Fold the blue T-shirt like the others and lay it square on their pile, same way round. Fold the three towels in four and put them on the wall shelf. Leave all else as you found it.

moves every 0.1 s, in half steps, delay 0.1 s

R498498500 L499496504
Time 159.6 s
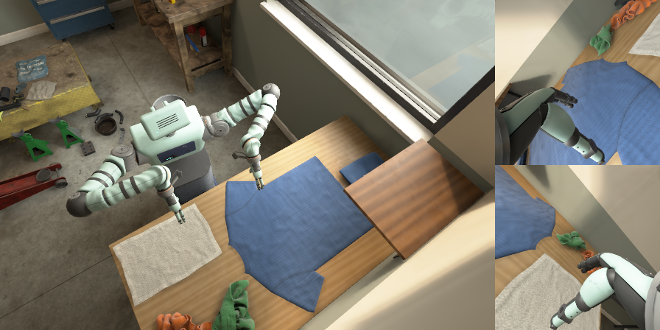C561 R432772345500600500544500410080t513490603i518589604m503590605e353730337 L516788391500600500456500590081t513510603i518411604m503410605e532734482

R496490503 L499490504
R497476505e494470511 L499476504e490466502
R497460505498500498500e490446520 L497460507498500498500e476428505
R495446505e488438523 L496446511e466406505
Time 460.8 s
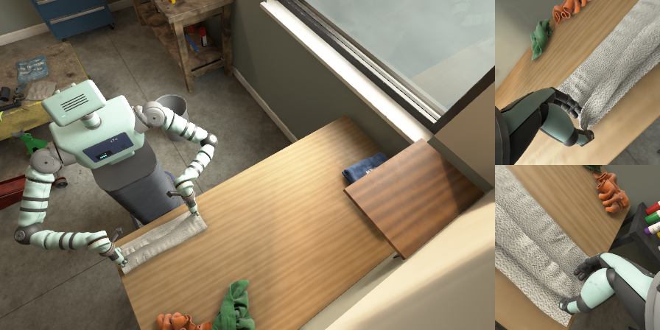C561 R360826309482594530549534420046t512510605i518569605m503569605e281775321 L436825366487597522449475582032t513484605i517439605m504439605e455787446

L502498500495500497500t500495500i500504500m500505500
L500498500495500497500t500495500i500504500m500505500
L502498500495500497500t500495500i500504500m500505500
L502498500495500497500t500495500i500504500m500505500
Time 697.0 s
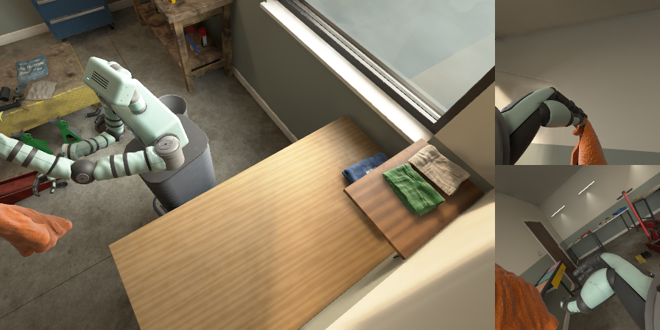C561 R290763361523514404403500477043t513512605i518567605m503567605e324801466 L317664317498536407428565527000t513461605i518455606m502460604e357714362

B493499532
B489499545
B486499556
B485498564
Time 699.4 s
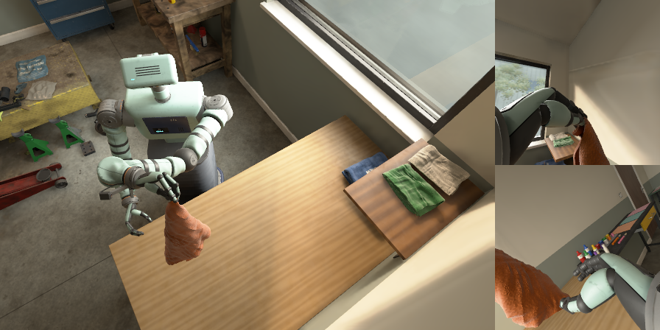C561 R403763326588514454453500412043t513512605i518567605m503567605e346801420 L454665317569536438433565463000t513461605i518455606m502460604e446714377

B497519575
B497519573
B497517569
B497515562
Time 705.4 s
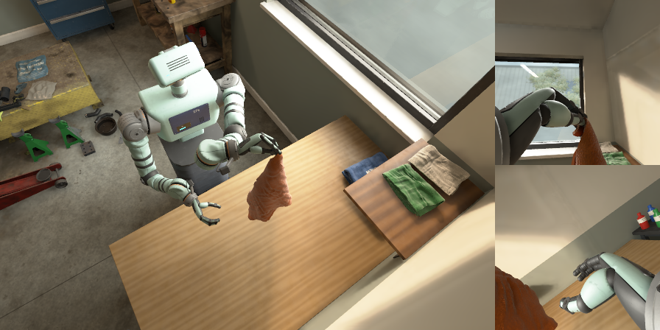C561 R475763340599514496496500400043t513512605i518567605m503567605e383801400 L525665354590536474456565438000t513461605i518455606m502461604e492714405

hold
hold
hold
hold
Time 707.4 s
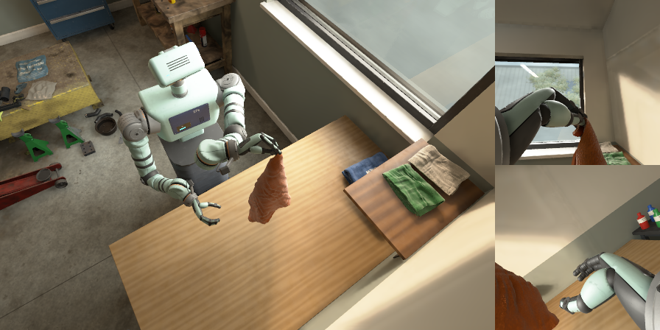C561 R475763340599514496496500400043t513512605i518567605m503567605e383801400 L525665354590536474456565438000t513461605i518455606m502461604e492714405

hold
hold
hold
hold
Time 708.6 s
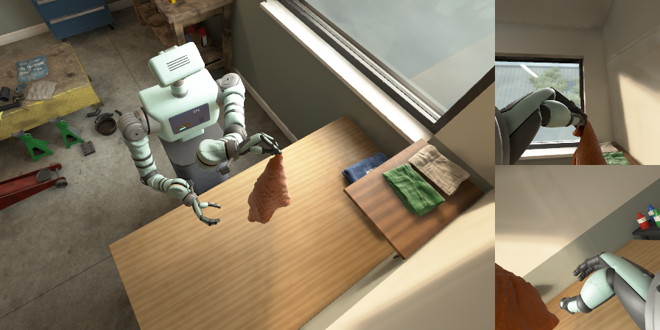C561 R475763340599514496496500400043t513512605i518567605m503567605e383801400 L525665354590536474456565438000t513461605i518455606m502461604e492714405

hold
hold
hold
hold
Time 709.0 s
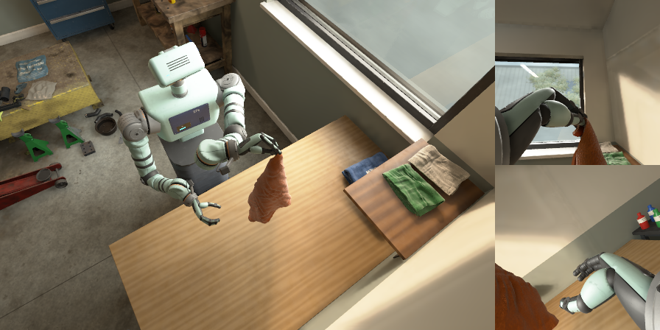C561 R475763340599514496496500400043t513512605i518567605m503567605e383801400 L525665354590536474456565438000t513461605i518455606m502461604e492714405

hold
L501496506505510503500
L502494508507522505500e531516502
L502492510509526504500
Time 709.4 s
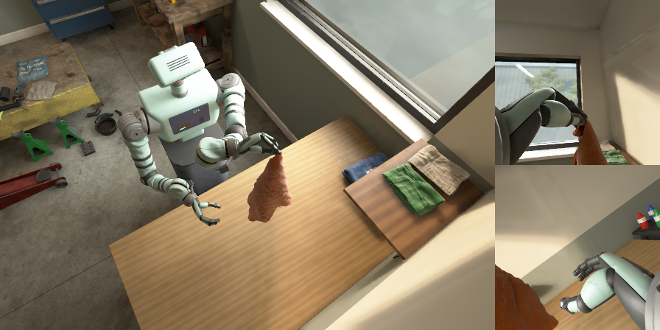C561 R475763340599514496496500400043t513512605i518567605m503567605e383801400 L524664354587538470452565442000t513461605i518455606m502461604e492715405

L502492510511526504500
L502492510509526504500
L502494508509526504500
L502492508509526504500
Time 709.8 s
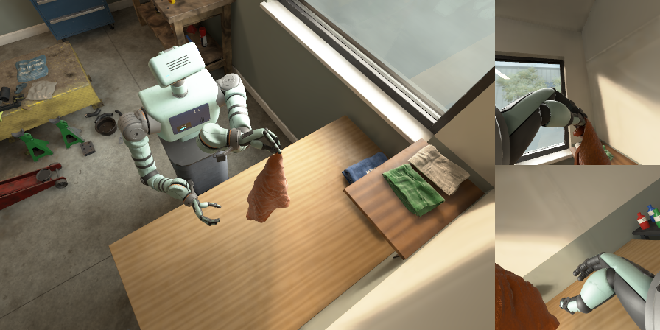C561 R475763340599514496496500400043t513512605i518567605m503567605e383801400 L525664355579543456439567458000t513461605i518455606m502461604e499718405

L502492508509526506500
L502492508509526506500
L502492508511526504500
L501494506510526500500e524504505
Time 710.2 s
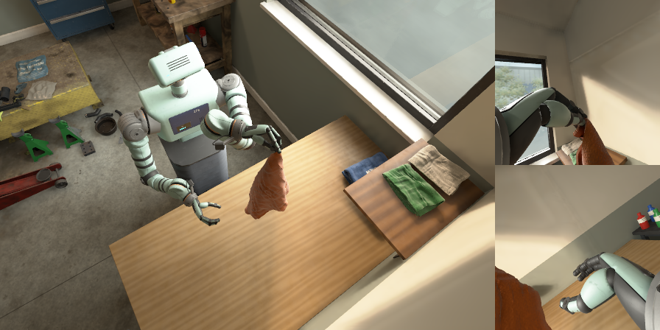C561 R475763340599514496496500400043t513512605i518567605m503567605e383801400 L524663356567550445430568477000t513461605i518455606m502461604e502720406

L503494505510526498500
L503494505510526498500
L501494506510526498500
L501494506510526498500
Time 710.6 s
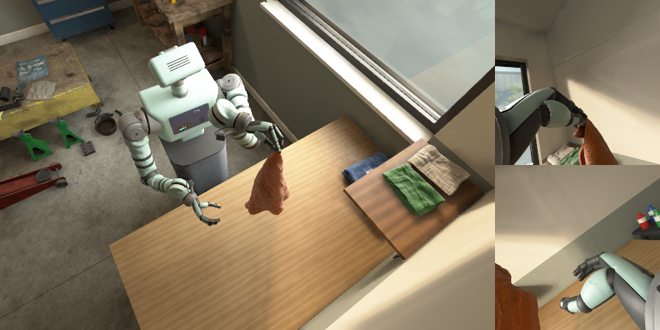C561 R475763340599514496496500400043t513512605i518567605m503567605e383801400 L525662356556554436428570496000t513461605i518455606m502461604e507721407

L501494506510526498500
L501494506512528498500
L501494506511528496500e522498508
L501494506509526496500e531496512
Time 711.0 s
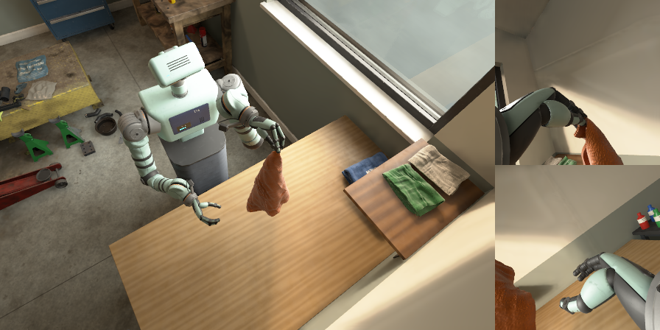C561 R475763340599514496496500400043t513512605i518567605m503567605e383801400 L524662356543558431431571517000t513460605i518455606m502461604e510722408

L503494505507526496500
L503494505507526494500e529498512
L501494504507526493500
L501494504507528493500
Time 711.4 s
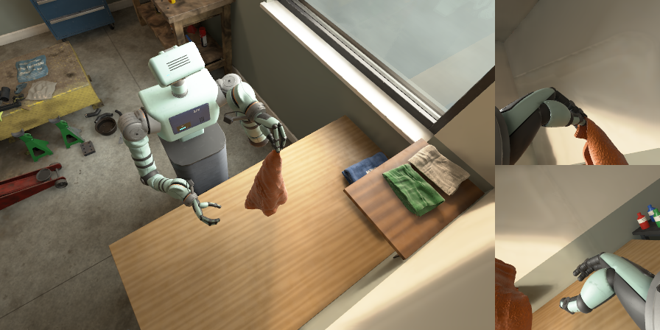C561 R475763340599514496496500400043t513512605i518567605m503567605e383800400 L525661356532561427440572534000t513460605i518455606m502461604e516721410

L501494504507528493500
L501494506506526491500
L499494504504526491500
L501494504504526491500
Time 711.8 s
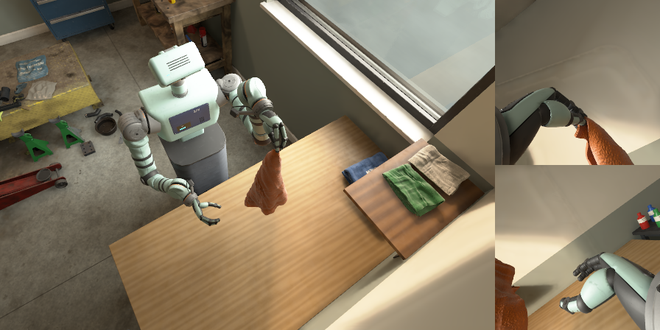C561 R475763340599514496496500400043t513512605i518567605m503567605e383800400 L524661356521563425453574549000t513460605i518455606m502461604e520721412

L501492504507528493500
L501494504504528491500
L501494506502526489500
L501494506500526490500
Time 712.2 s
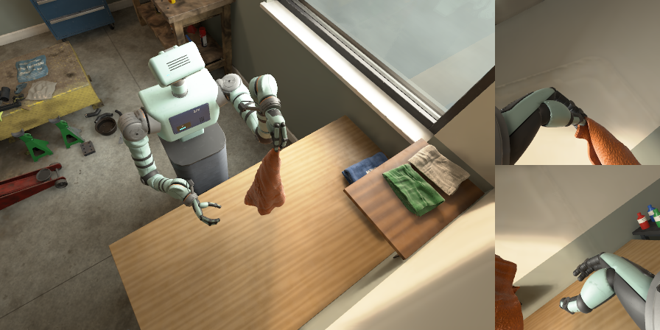C561 R475763340599514496496500400043t513512605i518567605m503567605e383800400 L524660357510564424470575559000t513460605i518456606m502461604e523721414

L499494504500526490500
L501494504500528490500
L501494504500528490500
L499496504498526490500
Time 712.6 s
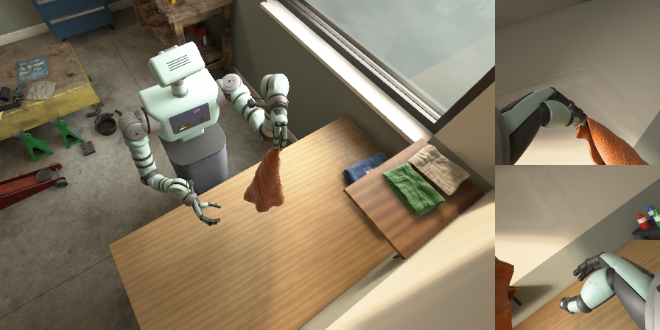C561 R475763340599514496496500400043t513512605i518567605m503567605e383800400 L525660357499564423488576564000t513460605i518456606m502462604e527721416

L498496502498526490500
L500494502500528490500
L501494504500526492500
L499494504499516494500
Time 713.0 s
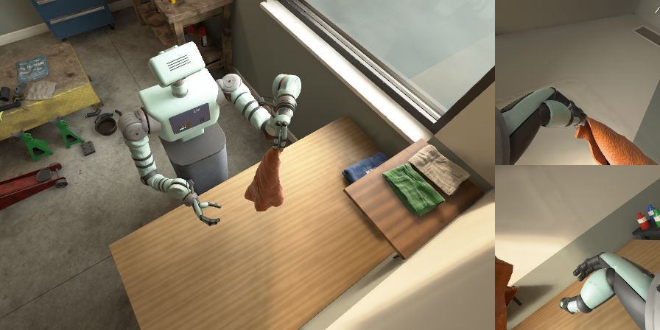C561 R475763340599514496496500400043t513512605i518567605m503567605e383800400 L525659357489564424507577564000t513460605i518456606m502462604e529720417

hold
hold
hold
hold
hold
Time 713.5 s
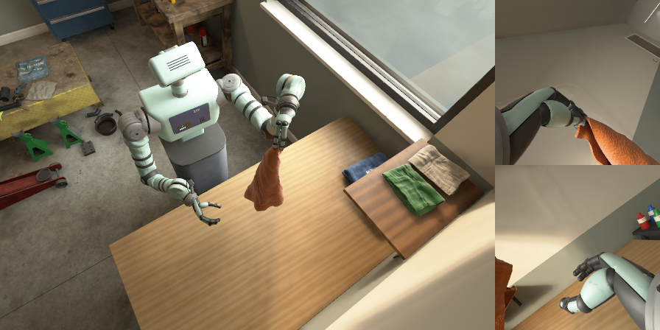C561 R475763340599514496496500400043t513512605i518567605m503567605e383800400 L524659357487564424512577563000t513460605i518456606m502462604e529719417

hold
hold
hold
L496498501
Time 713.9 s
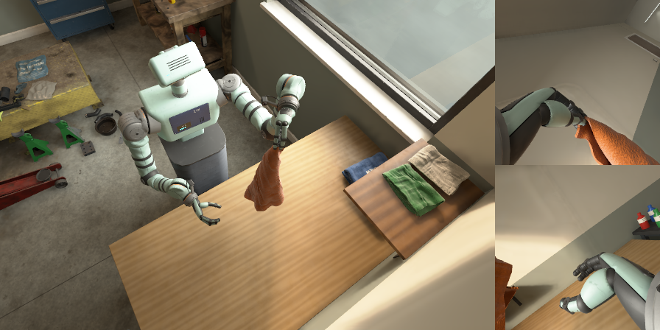C561 R475763340599514496496500400043t513512605i518567605m503567605e383800400 L524659357487564424511577563000t513460605i518456606m502462604e529719417

hold
hold
hold
hold
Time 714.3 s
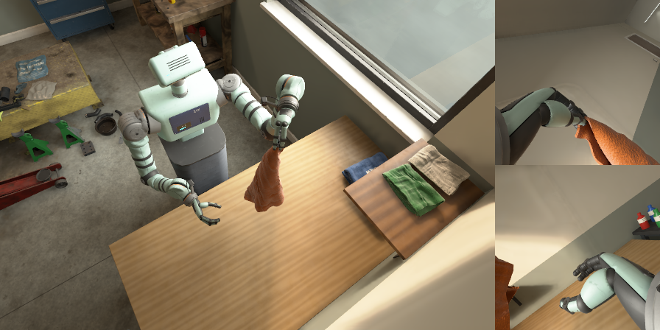C561 R475763340599514496496500400043t513512605i518567605m503567605e383800400 L524659357487564424511577563000t513460605i518456606m502462604e529720417

hold
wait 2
R512496498492494489500t500502500i500498500m500499500e489496484
R525494493483490479500t500504500e485492475
R529494492483488475500t501511498i500493499m500497499e491492475
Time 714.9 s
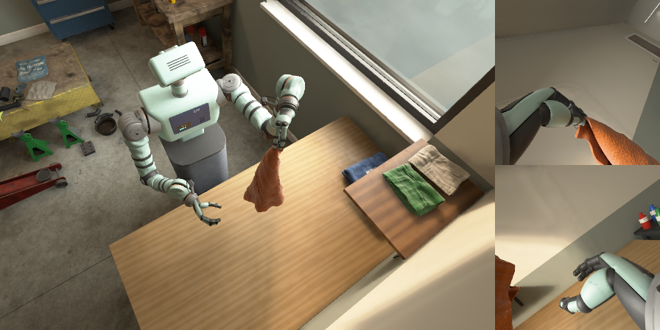C561 R476763340599511498498498400042t513512605i518567605m503567605e382800399 L524659357487564424511577563000t513460605i518456606m502462604e529720417

R529494492483486475500t500503500i500498500m500499500e499490478
R529494492481486475500t500498500e505488474
R527492492481488475500e508486470
R527492494483488475500i500501500
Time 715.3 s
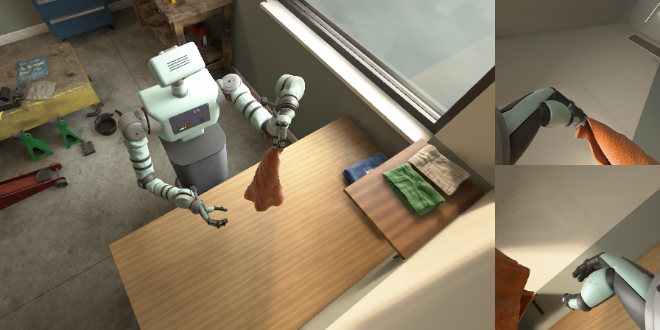C561 R483761338599493507506483402034t513517604i518563605m504565605e381798394 L524659357487564424511577563000t513460605i518456606m502462604e529719417

R529492492483488475500t500499500i500501500
R531492492481488475500
R529492492481488477500
R529492494483488477500
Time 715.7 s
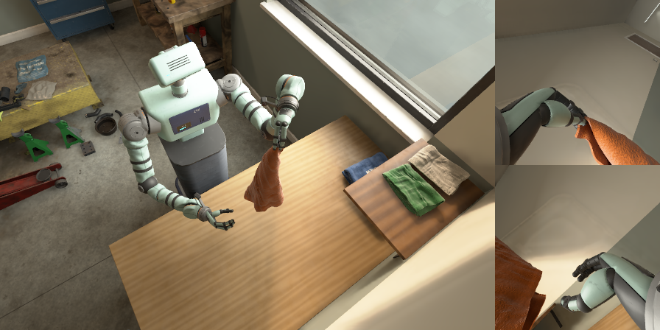C561 R490760336595476519510467406038t513514604i518564605m504565605e385794386 L524659357487564424511577563000t513460605i518456606m502462604e529720417

R530490496485488479500
R529486502491492488500
R529484510
R530484514
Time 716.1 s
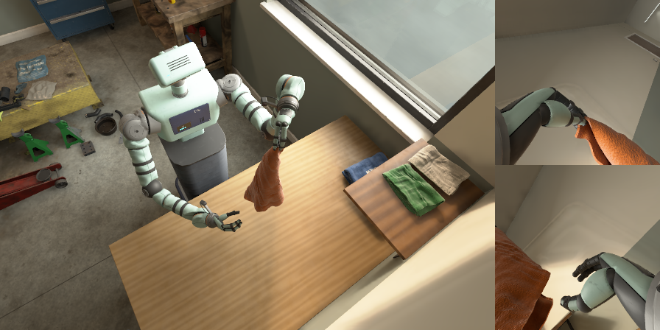C561 R497758335589466529512456411038t513514604i518564605m504565605e393789379 L524659357487564424511577563000t513460605i518456606m502462604e529719417

R529486512
R529484512
R527484513
R516490509
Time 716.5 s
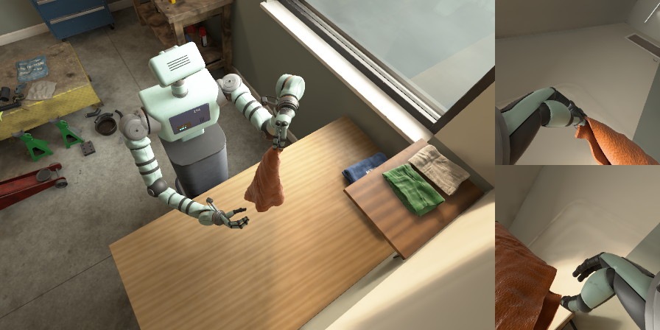C561 R504756337589466529512456411038t513514604i518564605m504565605e400788380 L524659357487564424511577563000t513460605i518456606m502462604e529719417

hold
hold
hold
hold
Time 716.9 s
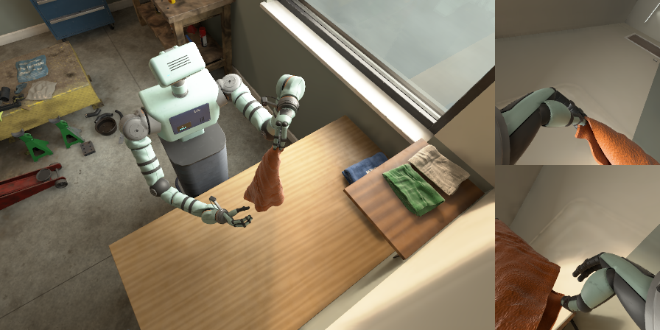C561 R506755338589466529512456411038t513514604i518564605m504565605e402788380 L524659357487564424511577563000t513460605i518456606m502462604e529719417

hold
hold
hold
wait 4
R507494507496502501500
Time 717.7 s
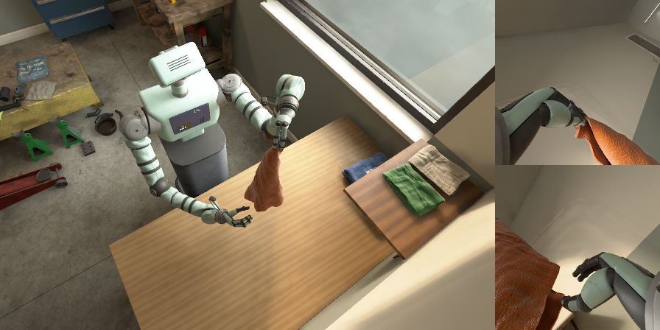C561 R506755338589466529512456411038t513514604i518564605m504565605e401788380 L524659357487564424511577563000t513460605i518456606m502462604e529719417

R519492510494504501500
R523492512493504504500
R523492514493504504500
R521492512495502503500
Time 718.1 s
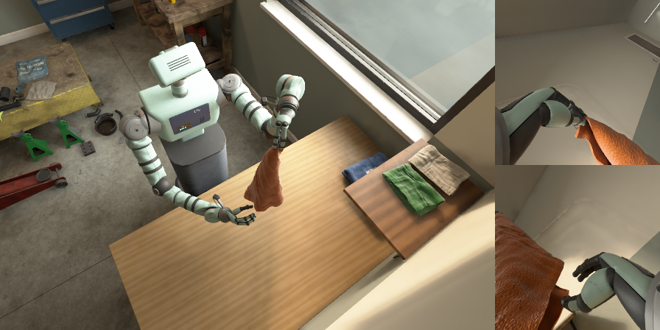C561 R510754340591469529511452413038t513514604i518564605m504565605e405787381 L524659357487564424511577563000t513460605i518456606m502462604e529719417

R519490510496502503500
R518490509
R516490507
R514490507
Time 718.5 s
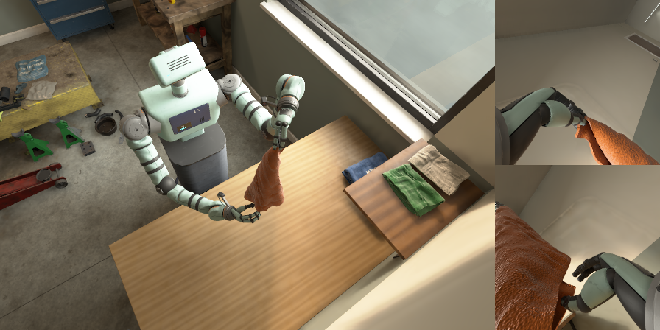C561 R515753341592471528511450414038t513514604i518564605m504565605e409786382 L524659357487564424511577563000t513460605i518456606m502462604e529719417

R514488509
R514488509
R516490507
R516490507
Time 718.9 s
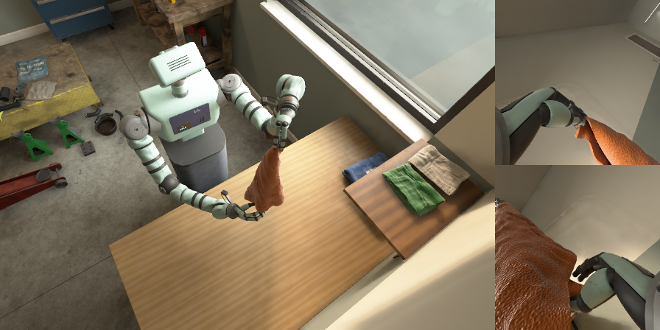C561 R519751343592471528511451414038t513514604i518564605m504565605e412785383 L524659357487564424511577563000t513460605i518456606m502462604e529719417

R512490508
R507492507
hold
hold
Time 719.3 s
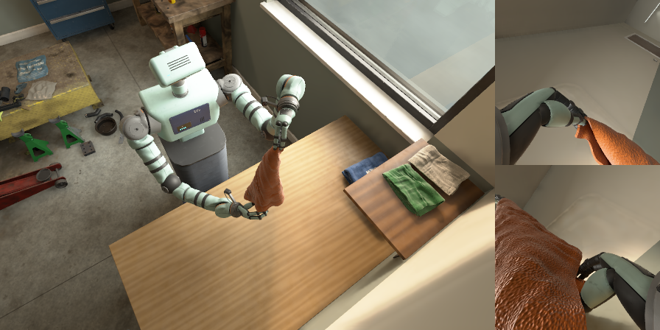C561 R522750344592471528511450414038t513514604i518564605m504565605e415784383 L524659357487564424511577563000t513460605i518456606m502462604e529719417

hold
R496498501
Rt500503500i500497500m500498500
Rt500505500i500495500m500495500
Ri500495500
Rt500504500i500495500m500495500
Rt500504500i500495500m500495500
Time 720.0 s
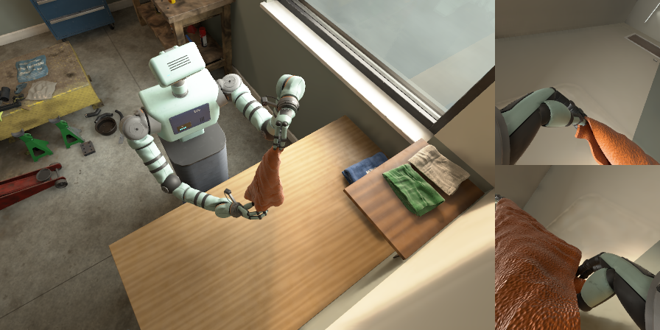C561 R522750344592471528511451414030t513518604i518560605m504561605e415784383 L524659357487564424511577563000t513460605i518456606m502462604e529719417

Ri500495500m500495500
Rt500504500i500495500m500495500
Rt500504500i500494500m500495500
Rt500504500i500494500m500495500
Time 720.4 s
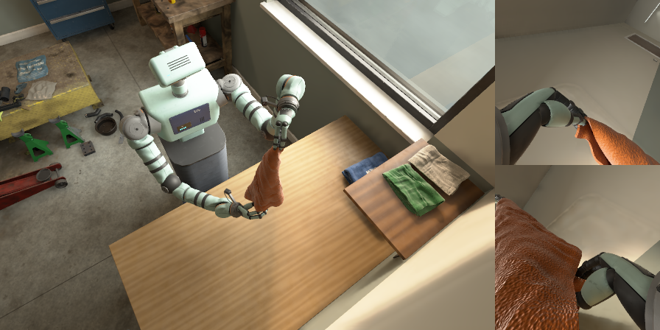C561 R521750344592471528511451414021t513521604i518554605m504556605e415784383 L524659357487564424511577563000t513460605i518456606m502462604e529719417

Rt500504500i500494500m500495500
Rt500504500i500494500m500495500
Rt500504500i500494500m500495500
Rt500504500i500494499m500495500
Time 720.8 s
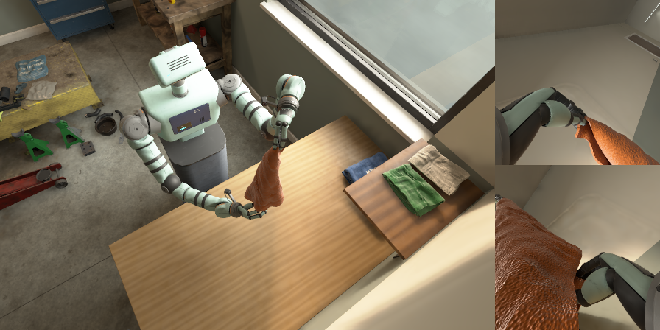C561 R522750344592471528511451414010t513526604i518548606m504550605e415784383 L524659357487564424511577563000t513460605i518456606m502462604e529719417

Rt500505500i500493499m500495500
Rt500505500m500495500
Rt500506500i500495499m500495500
Rt500507500m500494500
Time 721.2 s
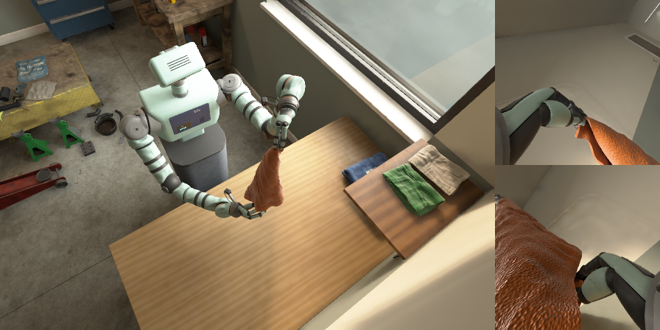C561 R522750344592471528511451414002t513529605i518543606m504544606e415784383 L524659357487564424511577563000t513460605i518456606m502462604e529719417

Rt500507498i499496499m500498499
Rt501516495i498490496m500494497
Rt502525490i497485493m501491495
Rt503527489i497483492
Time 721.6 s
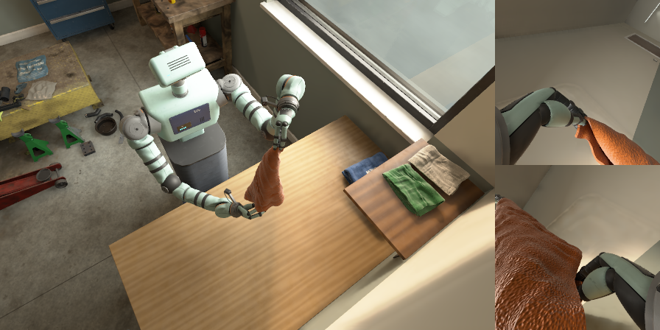C561 R522750344592471528511451414000t512530606i518542605m503541606e415784383 L524659357487564424511577563000t513460605i518456606m502462604e529719417

hold
Rm499491495
hold
hold
hold
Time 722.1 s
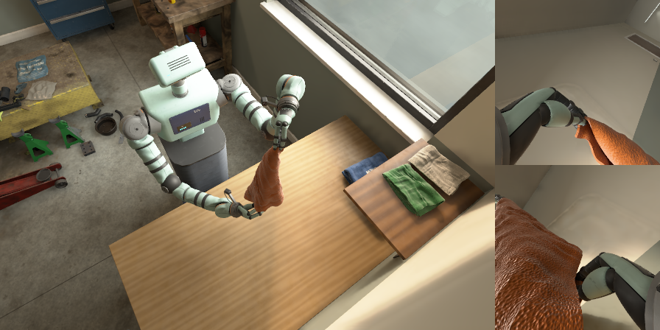C561 R522750344592471528511451414000t513530606i519541605m505541606e415784383 L524659357487564424511577563000t513460605i518456606m502462604e529719417

hold
R494496491498500502500 L498502509502514500500
R490494480497502505500 L499508516502526500500
R491496475497502507500 L501510516502530500500
R490496473497502507500 L499510516504530497500
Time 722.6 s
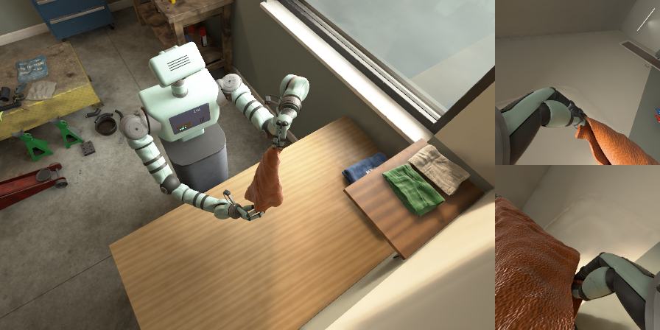C561 R521750342592473528511450414000t513530606i519541605m504541606e414783381 L524660358479565427517576562000t513460605i518456606m502462604e530720418

R489494476497502507500 L499510516504532497500
R489494476497502507500 L499510516504532499500
R489496476497502507500 L499510516502530500500
R489496476495502507500 L499512516502530500500
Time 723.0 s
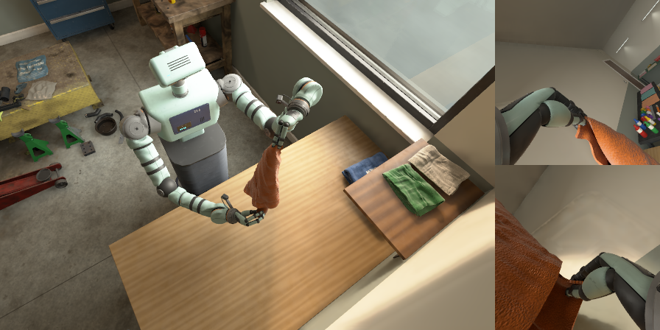C561 R519750336594479527513449415000t513530606i519541605m504541606e412781376 L524663362464567435533574558000t513460605i518455606m502462604e533719420

R484494473494502511500 L500520518504526497500
R477492470493504516500 L503528522505520497500
R473488469491504516500 L503534524505516497500e510522508
R473488469491504516500 L503538526504514497500e509526506
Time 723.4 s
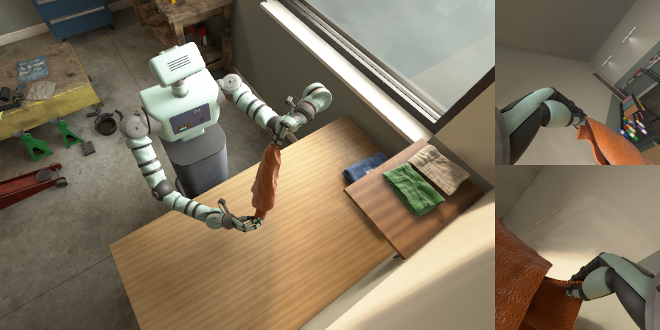C561 R516750329596488526516447417000t513530606i519541605m504541606e407777371 L525669366453569445544572553000t513460605i518455606m502462604e535720422

R473488469491504518500 L503538526503516495500
R473488469492504520500 L503536526503516495500
R474488471491504518500 L505536525504514497500
R472488471491504518500 L505538524505514497500
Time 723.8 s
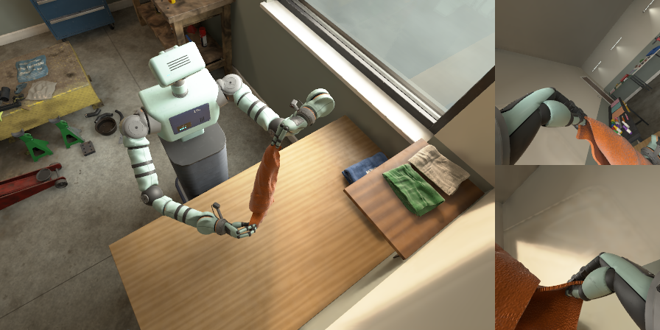C561 R510748322597503523521444420000t513530606i519541605m504541606e399771363 L526678371449571451552570549000t513460605i518455606m502462604e538727424

R471480477490504520500 L506540521505510495500
R469476486490506522500 L508540519503504495500
R467472490490506522500 L508540519503500495500e506534511
R467472490488504521500 L506540517505500495500e504534511
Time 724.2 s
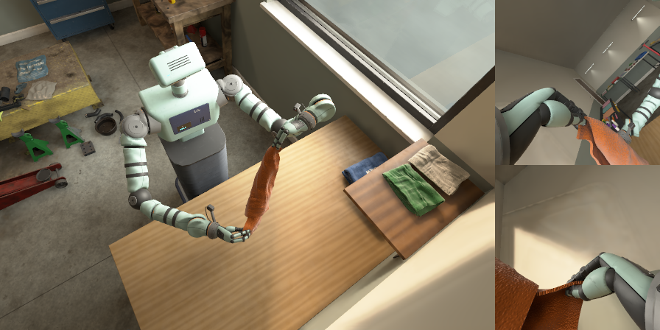C561 R505746316597517519526442422000t513530606i519541605m504541606e390762355 L528686375449574457557567547000t513460605i518455606m502462604e542734429

R467474488488504521500 L508540517e505532515
R467472488490504522500 L508540517504502497500e506532517
R467474490490504522500 L508542517505500495500e506532519
R467474490490504522500 L510542516505498495500e506530519
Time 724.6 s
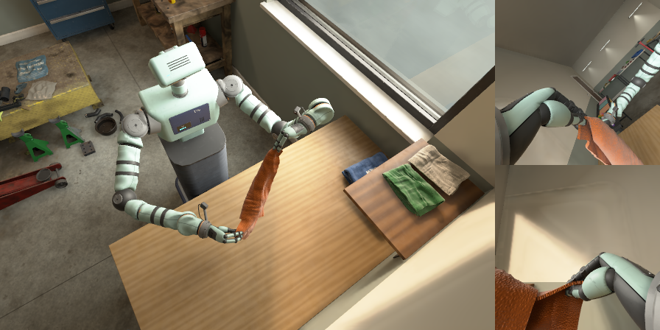C561 R497741313592537513533441426000t513530606i519541605m504541606e381747349 L530697379451576459559564549000t513460605i518455606m502462604e543741432

R471466498488504523500 L511538514505492495500e504532518
R475462505489506525500 L513536512505482495500e499536516
R476460511489506525500 L514534509505474497500
R477458515489506525500e485392507 L514534509505472497500
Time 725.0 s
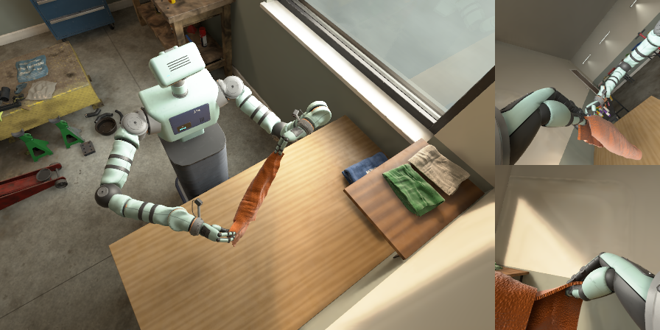C561 R491735312585553505541442429000t513530606i519541605m504541606e374729347 L533707381457580458557560556000t513460605i518455606m502462604e544749436

R477460515489506525500 L514536509505472495500
R477458515489504525500 L516534507505470495500
R479460515491504524500 L516534507505470497500
R480460512490506522500 L513532505505472497500
